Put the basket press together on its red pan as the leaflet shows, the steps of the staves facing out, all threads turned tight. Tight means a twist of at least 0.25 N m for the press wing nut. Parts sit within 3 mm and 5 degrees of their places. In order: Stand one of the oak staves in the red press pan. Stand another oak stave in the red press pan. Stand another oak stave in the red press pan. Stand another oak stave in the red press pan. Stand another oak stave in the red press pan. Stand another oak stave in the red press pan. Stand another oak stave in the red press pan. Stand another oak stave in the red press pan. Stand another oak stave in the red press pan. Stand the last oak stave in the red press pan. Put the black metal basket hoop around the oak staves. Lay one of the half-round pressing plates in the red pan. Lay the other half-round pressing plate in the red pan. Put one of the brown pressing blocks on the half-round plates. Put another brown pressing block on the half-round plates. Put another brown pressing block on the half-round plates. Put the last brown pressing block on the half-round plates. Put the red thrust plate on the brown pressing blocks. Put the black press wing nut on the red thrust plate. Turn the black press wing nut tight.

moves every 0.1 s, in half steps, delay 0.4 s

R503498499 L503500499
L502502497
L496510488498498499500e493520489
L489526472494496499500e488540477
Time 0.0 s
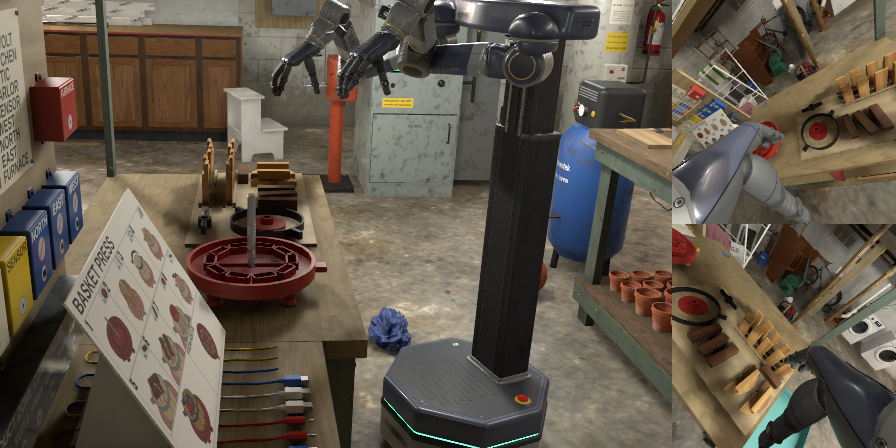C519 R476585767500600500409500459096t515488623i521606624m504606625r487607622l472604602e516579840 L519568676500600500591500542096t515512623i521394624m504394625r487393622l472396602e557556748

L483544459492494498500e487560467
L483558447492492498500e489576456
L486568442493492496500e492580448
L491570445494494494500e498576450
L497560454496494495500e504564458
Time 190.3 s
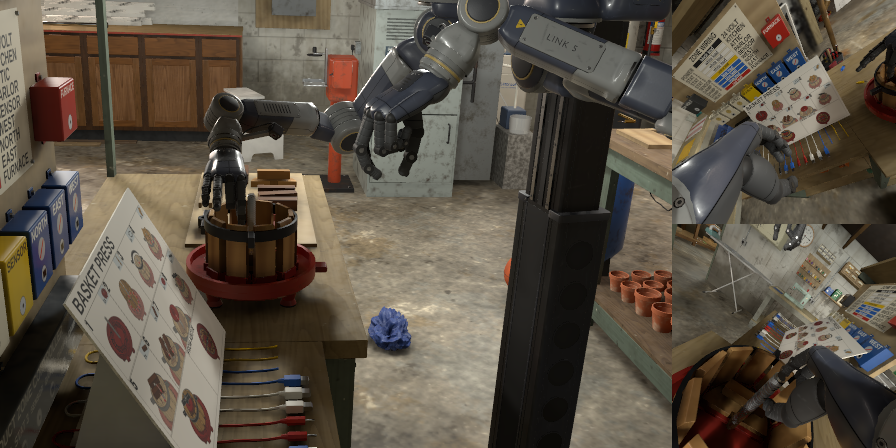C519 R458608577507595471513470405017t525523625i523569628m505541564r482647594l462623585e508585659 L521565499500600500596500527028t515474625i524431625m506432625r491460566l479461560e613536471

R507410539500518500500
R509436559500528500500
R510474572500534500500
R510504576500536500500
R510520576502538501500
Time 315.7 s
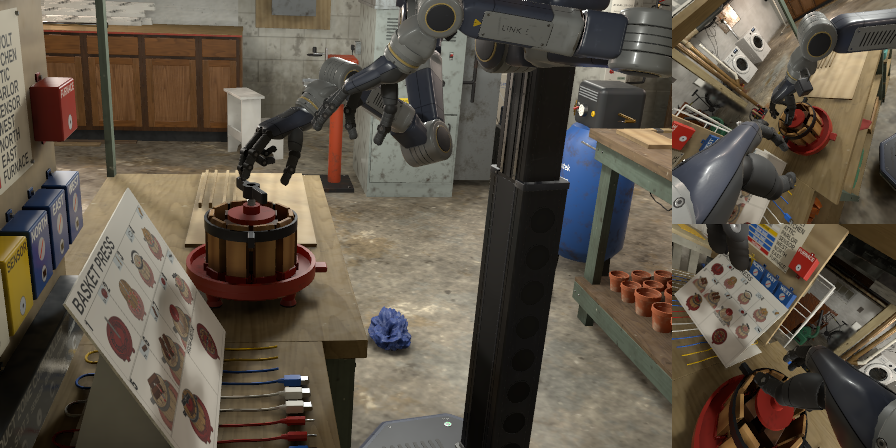C519 R474594581483597482416476451043t571565603i526625613m506622624r486570617l475548592e553591648 L516565549501600500586499449066t515469624i521419625m504355610r485371611l468387597e613522524

Rt497485510i491458525m499451517r501479514l501495504
Rt487472513i491429524m500410496r504426517l508461514
Rt476460508i495428513m502414463r507403481l515428495
Rt468459497i499449499m502449450r507425454l517432466
Ri501476496l505461460
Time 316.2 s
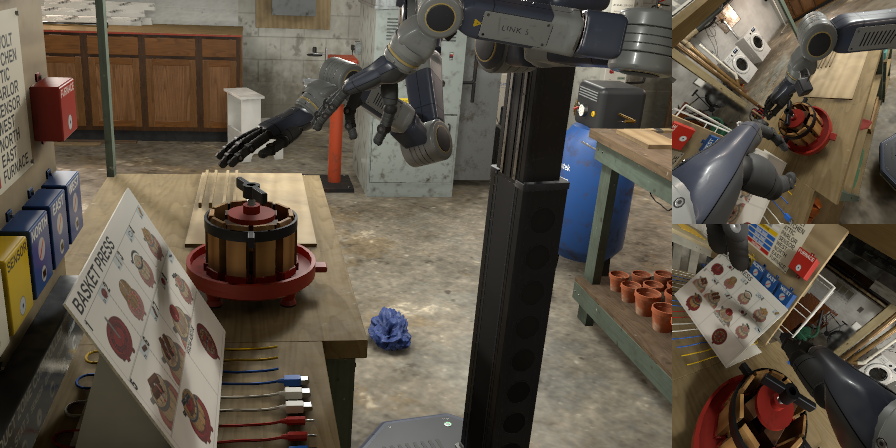C519 R474593581483597482416476451015t559598579i522626614m504631619r483638603l459616591e553591648 L516565549501600500586499449066t515469624i521419625m504355610r485371611l468387597e613522524

Rt486484496i501490498
Rt495493498i501495499m500499497r500499493l503500493
R501502503t498497498i500496499r500500495l502500495
R502512504i500498499
R503524507501498498500t499499499
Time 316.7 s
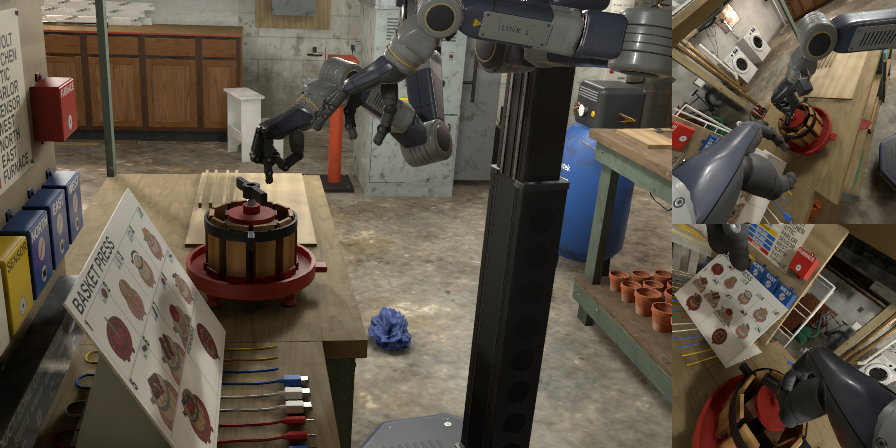C519 R474593581483597482416476451000t524548583i517551625m506544576r490540571l476538565e553591648 L516565549501600500586499449066t515469624i521419625m504355610r485371611l468387597e613522524

R504528505t499499499
R500524500500500500500i500502501
R490512485i500502501
R478504475
R458498470
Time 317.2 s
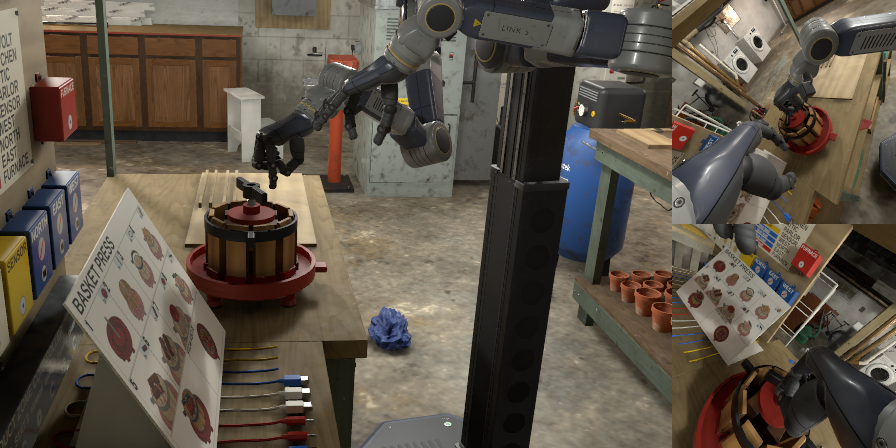C519 R474598581484597482416477450000t522544581i518546624m506543575r490540566l478538560e553593651 L516565549501600500586499449066t515469624i521419625m504355610r485371611l468387597e613522524

R442498476e469470462
R431498498i499502501e465474472
R433500525e467486489
R450500552i499503501e477502507
R470498568e490516520
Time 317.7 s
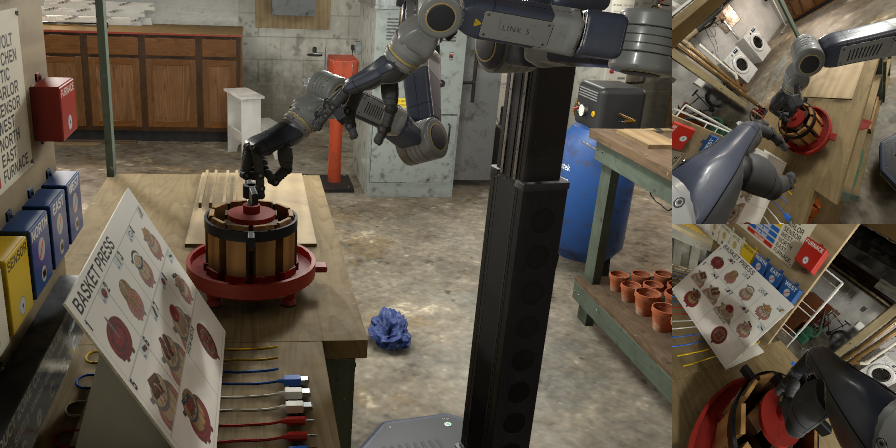C519 R465600575484597483416477450000t521544580i518546624m506543575r490540566l478538560e549588644 L516565549501600500586499449066t515469624i521419625m504355610r485371611l468387597e613522524

R499498574e506526529
R526500569
R549500553
R564500534
R571502506i500498499
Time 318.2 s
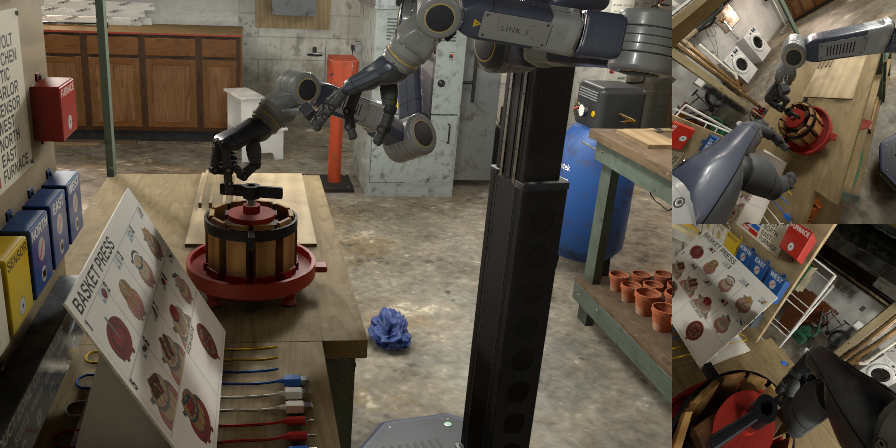C519 R454600587484597482416477450000t521544580i517549625m506543575r490540566l478538560e544589647 L516565549501600500586499449066t515469624i521419625m504355610r485371611l468387597e613522524

R569502479i500497499
R554500453
R533500438
R505500430i500498499e501474456
R478500435i500498499e490466447
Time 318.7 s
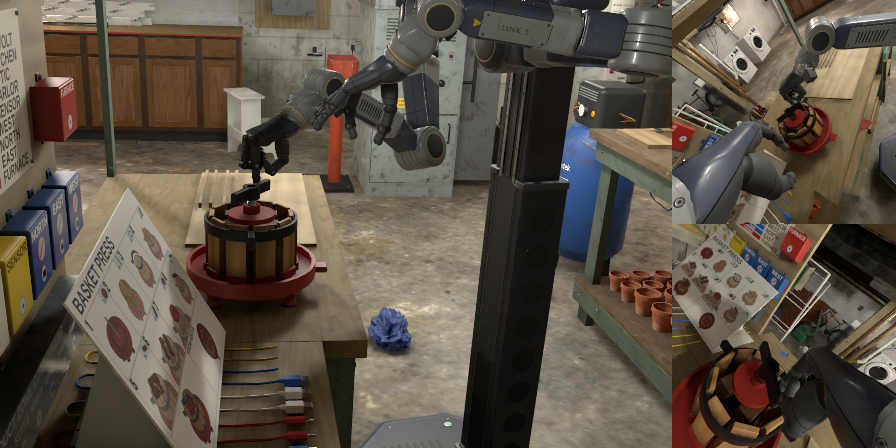C519 R470600593483597482416476451000t521544580i517550625m506543575r490540566l478538560e553596657 L516565549501600500586499449066t515469624i521419625m504355610r485371611l468387597e613522524

R455500451
R438498472i500501501
R432498501
R434500528
R450500552i499502501
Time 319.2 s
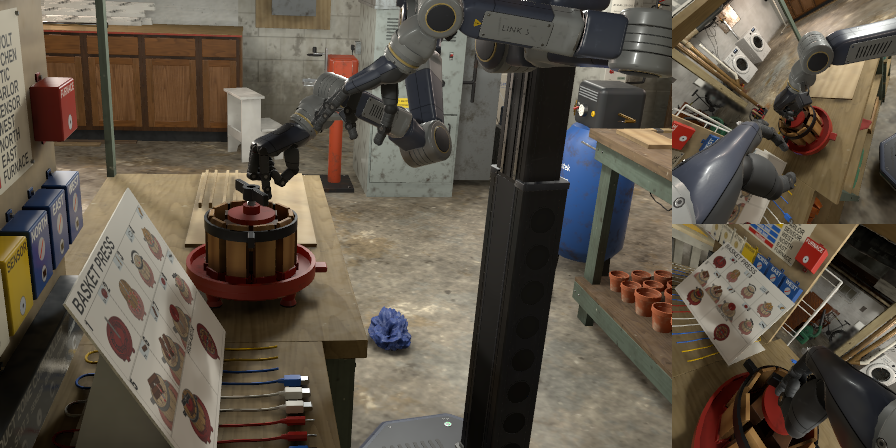C519 R469601576484597483416477450000t521544580i518545623m506543575r490540566l478538560e551590647 L516565549501600500586499449066t515469624i521419625m504355610r485371611l468387597e613522524

R471498567
R498500573i499502501
R523500570
R548500555e534530540
R566500533e540526538
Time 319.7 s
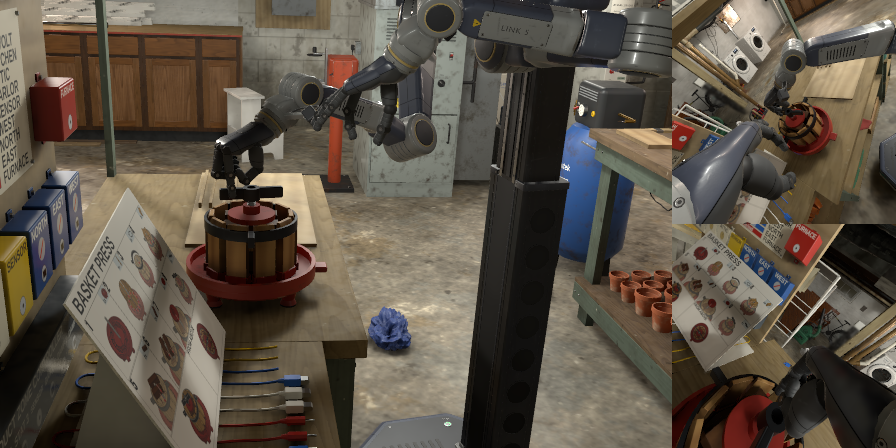C519 R454601583484597482416477450000t521544580i517547624m506543575r490540566l478538560e543588646 L516565549501600500586499450066t515469624i521419625m504355610r485371611l468387597e613521524

R572500504e537520532
R568500480e529510518
R553500455
R533500438
R506500431i500497499
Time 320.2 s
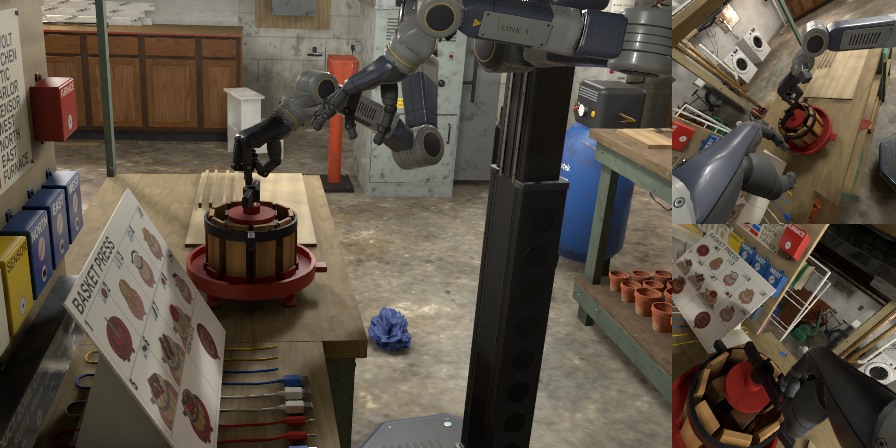C519 R466601594483597482416476451000t521544580i517550625m506543575r490540566l478538560e552596657 L516565549501600500586499449066t515469624i521419625m504355610r485371611l468387597e613522524

R479500434i500497499
R453500450i500498499
R438500472
R432498501
R435498526i499504501
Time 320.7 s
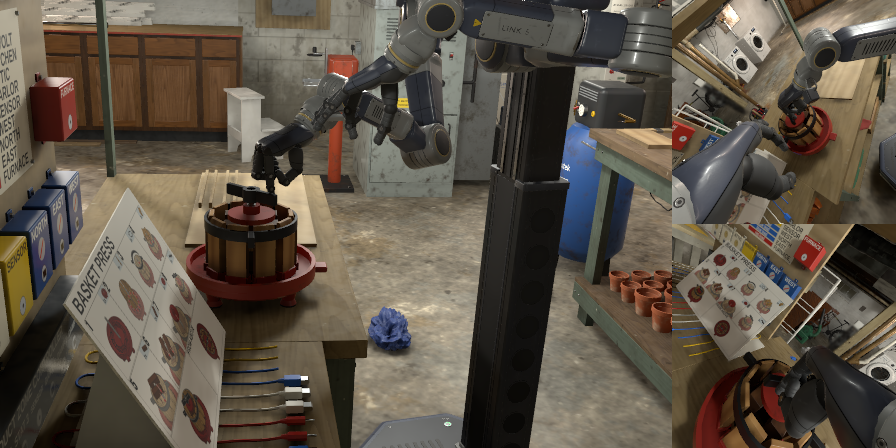C519 R472602578484597483416477450000t521544580i518546624m506543575r490540566l478538560e552592650 L516565549501600500586499449066t515469624i521419625m504355610r485371611l468387597e613522524

R450500552e480500502
R470500568i499504501
R497500575i499503501
R523500570i499505502
R549500553i500498499
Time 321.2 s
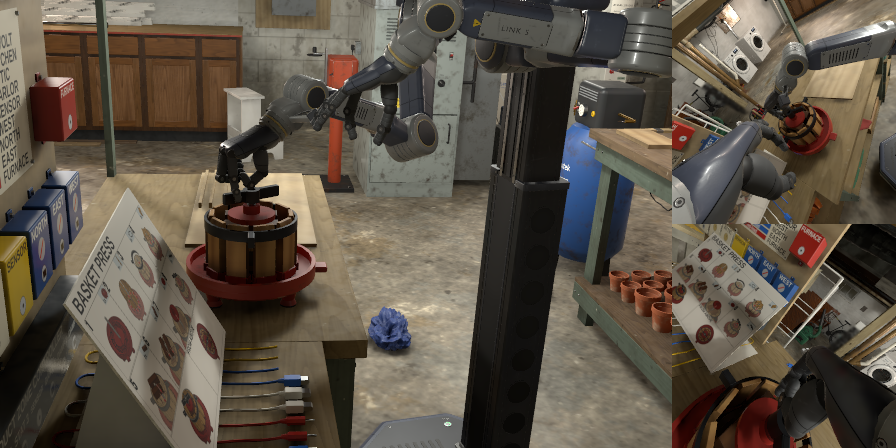C519 R455602579484597482416477450000t521544580i518546623m506543575r490540566l478538560e544587644 L516565549501600500586499449066t515469624i521419625m504355610r485371611l468387597e613521524

R566500533i501495498
R572500504i501492497
R569500479i501493498
R553500455i501494498
R533500438i500497499e513484471
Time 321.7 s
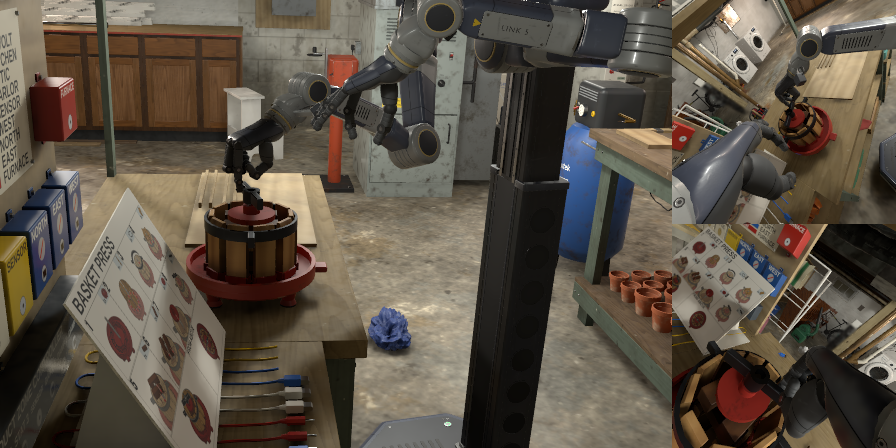C519 R462602595483597482416476451000t521544580i517550624m506543575r490540566l478538560e549596656 L516565549501600500586499449066t515469624i521419625m504355610r485371611l468387597e613522524

R505500430i501496498
R478500435
R455500451i500497499
R439500473
R432498501i500501500
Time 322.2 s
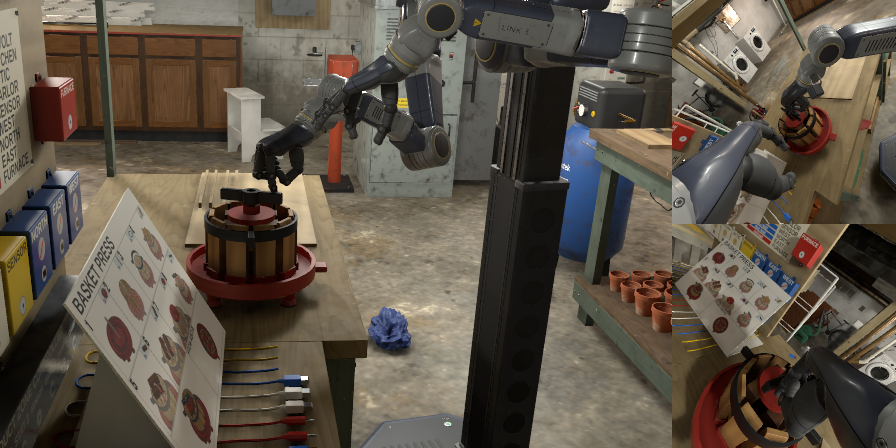C519 R473603582484597482416477450000t521544580i518542622m506543575r490540566l478538560e554594653 L516565549501600500586499449066t515469624i521419625m504355610r485371611l468387597e613522524

R434498528i500500499
R449500553i500501500
R471500567i499503502
R498498573e509522527
R523500570e523528535
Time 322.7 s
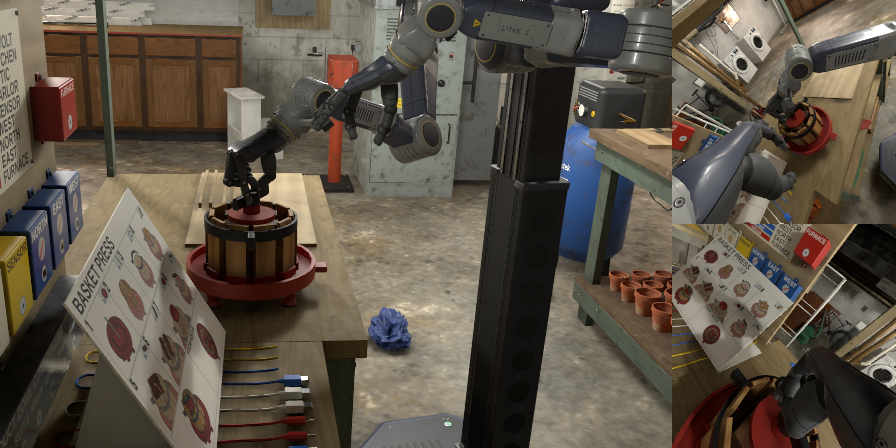C519 R458603576484597483416477450000t521544580i519538620m506543575r490540566l478538560e545588644 L516565549501600500586499449066t515469624i521419625m504355610r485371611l468387597e613521524

R548500555i500499499e532530543
R565500535e537528543
R571500506
R567500482
R551500470
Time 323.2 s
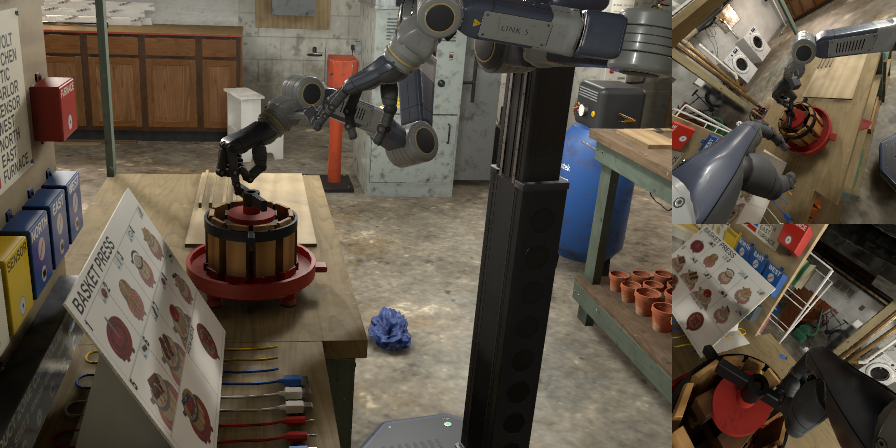C519 R458603593483597482416476451000t521544580i518543623m506543575r490540566l478538560e548594653 L516565549501600500586499449066t515469624i521419625m504355610r485371611l468387597e613522524

R532500470i500498499
R517500475i500498499
R509498482i500497499
R505498491
R504498498i500498499
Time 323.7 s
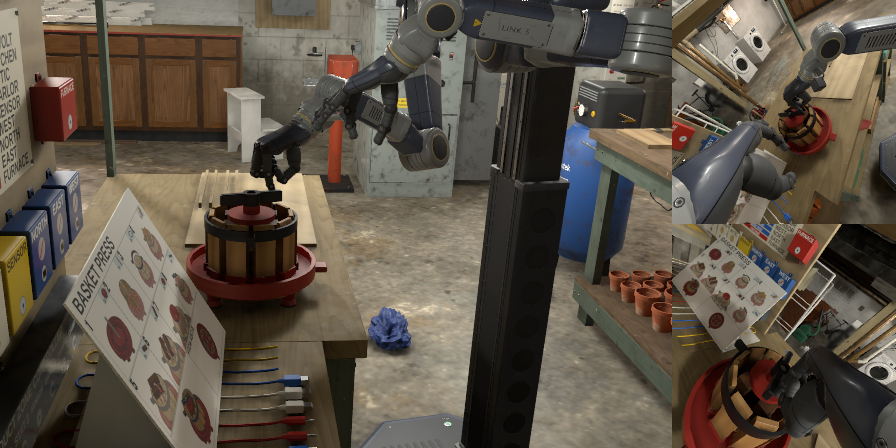C519 R473603590483597482416477451000t521544580i518542621m506543575r490540566l478538560e554597659 L516565549501600500586499449066t515469624i521419625m504355610r485371611l468387597e613522524

hold
hold
R503500495
R503500488
R502500485i500501501
R502500485
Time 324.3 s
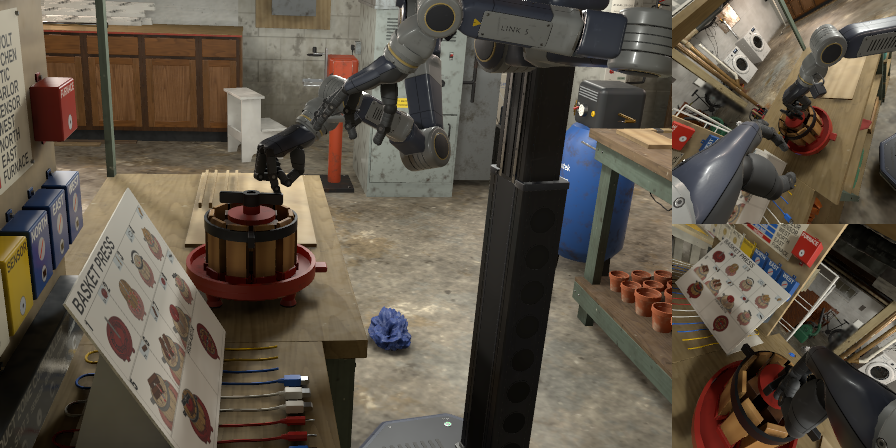C519 R474603587484597482416477451000t521544580i519539620m506543575r490540566l478538560e554596657 L516565549501600500586499449066t515469624i521419625m504355610r485371611l468387597e613522524

R503498483
R501498482
hold
R505498489
hold
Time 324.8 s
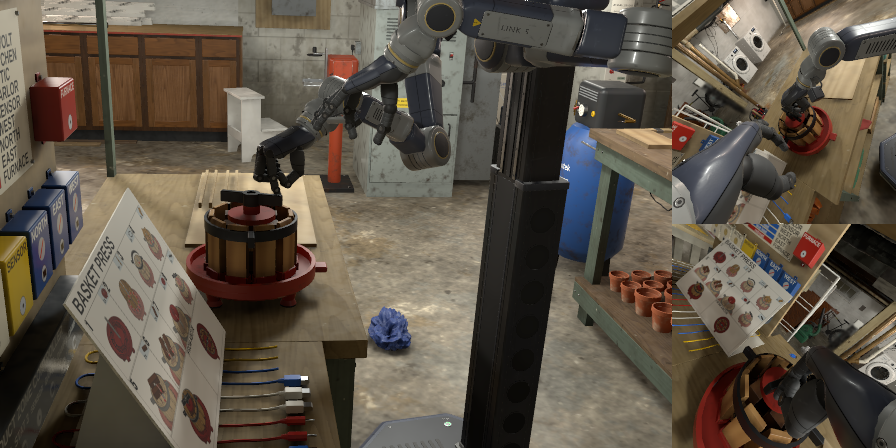C519 R474603584484597483416477451000t521544580i519538620m506543575r490540566l478538560e554595655 L516565549501600500586499449066t515469624i521419625m504355610r485371611l468387597e613522524

hold
Ri499504502
R505496499
R507494516i499505502
R504476524i499505502
R500446519i498506502
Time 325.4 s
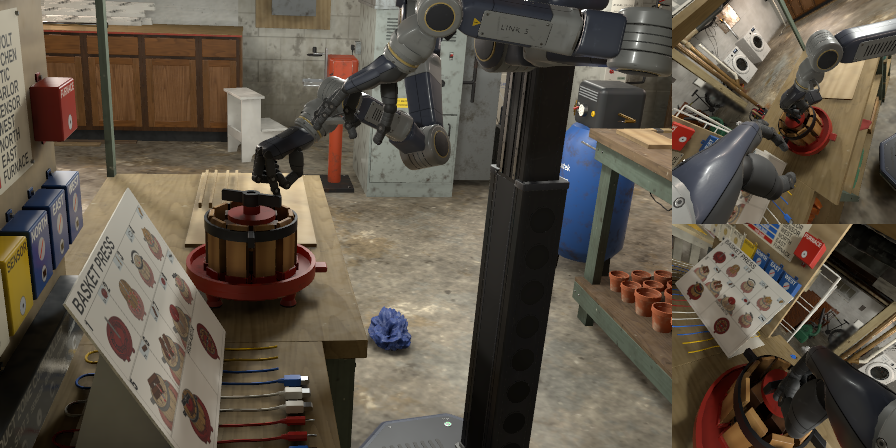C519 R474603584484597483416477451000t521544580i519537620m506543575r490540566l478538560e554595654 L516565549501600500586499449066t515469624i521419625m504355610r485371611l468387597e613522524

R508426514i499506503e499478462
R522424518i499505502e506478466
R539432524
R557440533
R569446540i500499500
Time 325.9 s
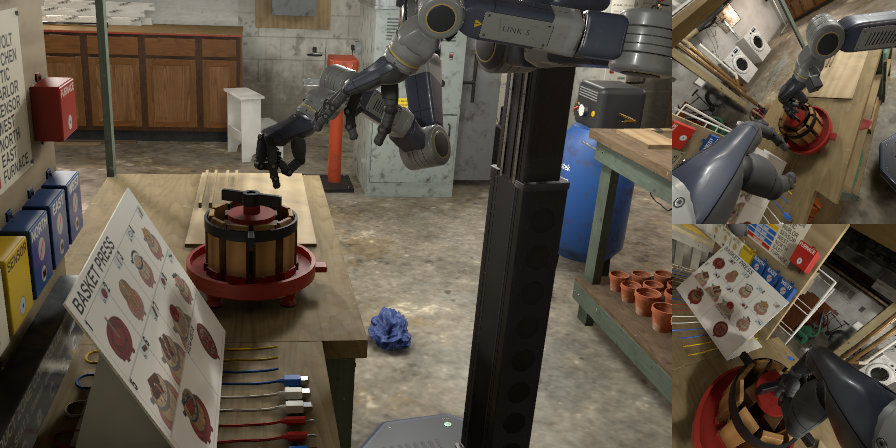C519 R475593586484597482416477450000t521544580i518546623m506543575r490540566l478538560e554593652 L516565549501600500586499450066t515469624i521419625m504355610r485371611l468387597e613522524

R577452542
R570458538i500499500
R555466533i500501500
R536478522
R517492510
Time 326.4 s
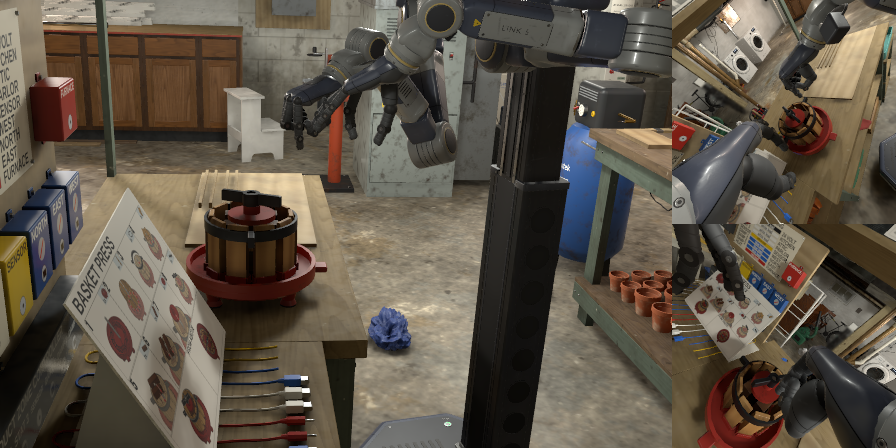C519 R490577595483597482416476451000t521544580i517547624m506543575r490540566l478538560e558593652 L516565549501600500586499449066t515469624i521419625m504355610r485371611l468387597e613521524

Ri500502501
Ri500502501
hold
Rt500501502i499504501
Rt499498518i498517504m500501511r500499505l500500501
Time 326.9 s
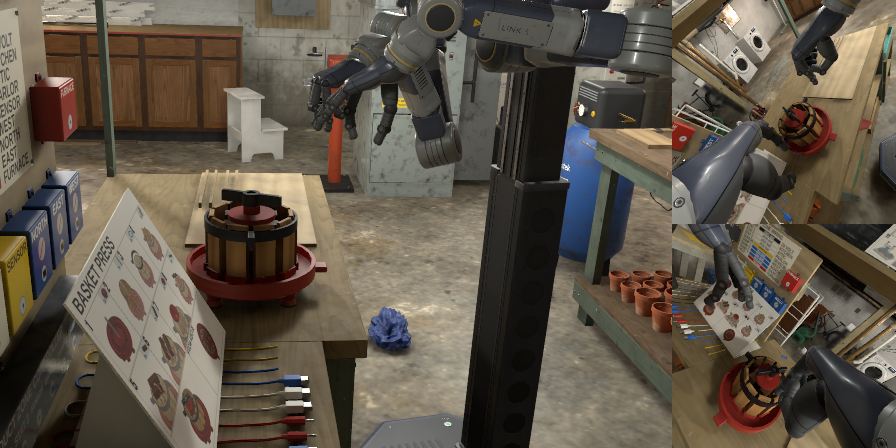C519 R498573600483597482416477450000t521544580i518546624m506543575r490540566l478538560e561593652 L516565549501600500586499449066t515469624i521419625m504355610r485371611l468387597e613522524

Rt497481538i500538504m499510531r499502526l500497514
Rt495458541i501548501m498538547r497529551l498511539
Rt495448524i504541496m498559537r496557549l494543546
Rt497463506i504526495m499552518r498558528l493565527
Rt499481498m500525502r500535507l495553504
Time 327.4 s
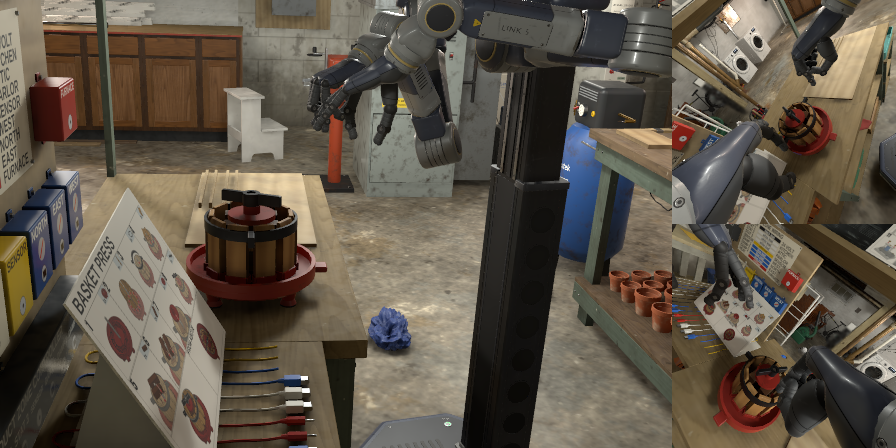C519 R498573600484597482416477450000t520542599i516563628m506544588r490538574l478537563e561593652 L516565549501600500586499449066t515469624i521419625m504355610r485371611l468387597e613521524

Rt500492499m500510500r501516498l500525495
Rr500510498l501507497
Rr500507498
Rl500503499
Rl500502500
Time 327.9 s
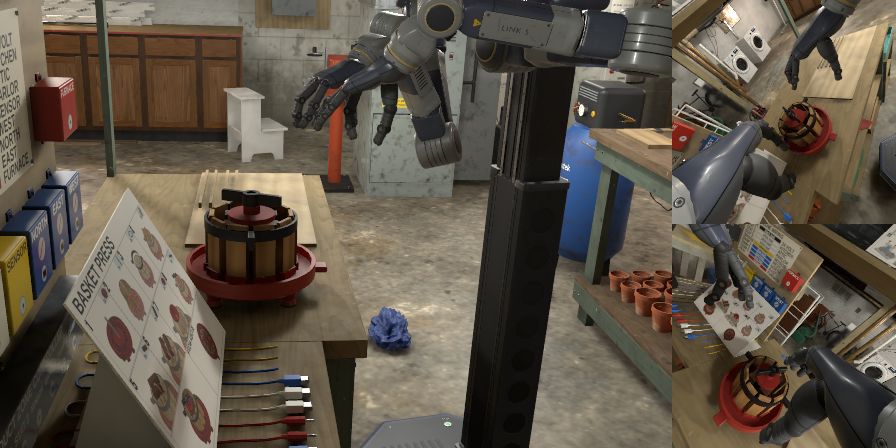C519 R498573600484597482416477450096t515489623i521604625m504603625r487600623l471600604e561593652 L516565549501600500586499449066t515469624i521419625m504355610r485371611l468387597e613521524

hold
Rl500501499
hold
hold
hold
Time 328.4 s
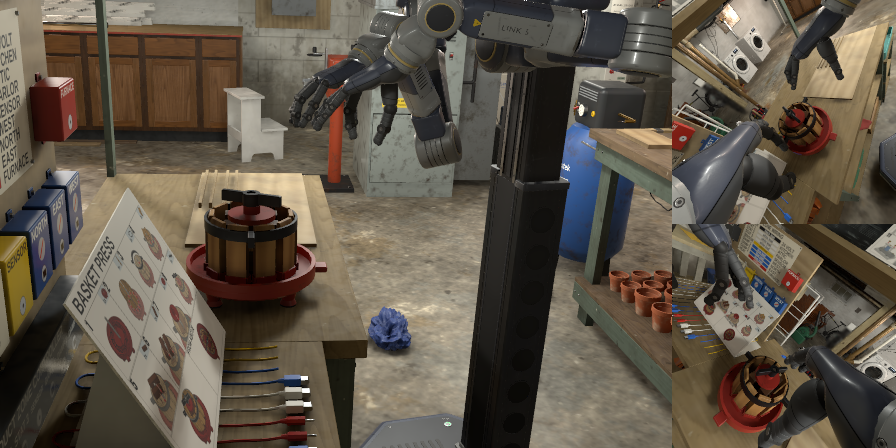C519 R498573600484597482416477450096t516488623i521605625m504606626r487607621l472603603e561593652 L516565549501600500586499449066t515469624i521419625m504355610r485371611l468387597e613521524

hold
hold
hold
hold
hold
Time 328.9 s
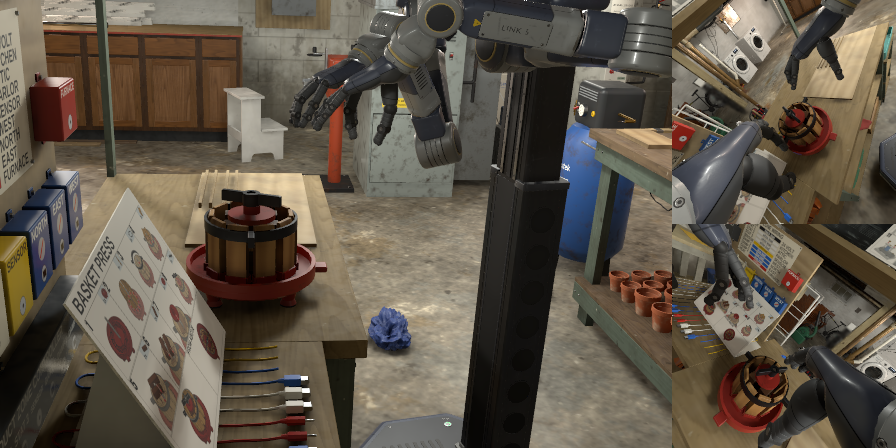C519 R498573600484597482416477450096t516488623i521605625m504606626r487607621l473601604e561593652 L516565549501600500586499449066t515469624i521419625m504355610r485371611l468387597e613521524

hold
hold
hold
hold
hold
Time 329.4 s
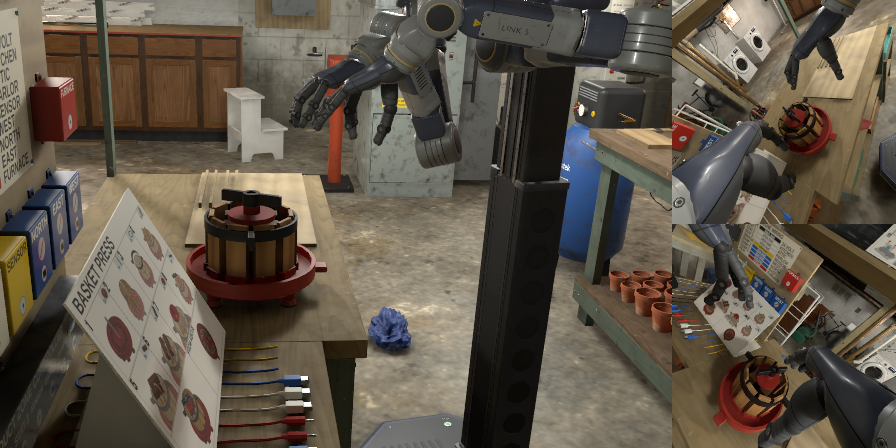C519 R498573600484597482416477450096t516488623i521605625m504606626r487607621l473601604e561593652 L516565549501600500586499449066t515469624i521419625m504355610r485371611l468387597e613521524

done
